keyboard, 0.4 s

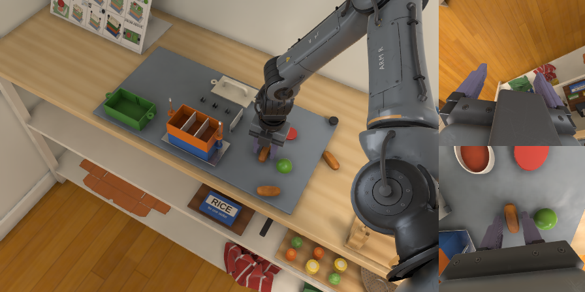R 149 910 621, -1 100 0, 91 0 -40, 38. L -17 903 -24, 0 100 0, -32 0 95, 94. Base. Camera 1794, 2 82 57, 100 -2 0

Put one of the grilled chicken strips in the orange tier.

R> r1 q1 x20
